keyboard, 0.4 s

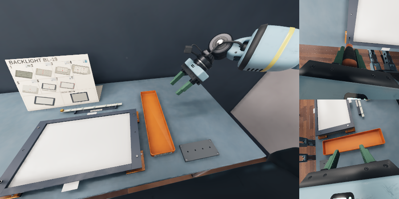R 119 278 361, -64 76 -11, -18 -1 98, 62. L -510 299 38, 0 100 1, 100 0 3, 29. Base. Head -10 45. Camera 492, 0 70 71, 100 0 0

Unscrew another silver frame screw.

L> d3 w1 q49 x29
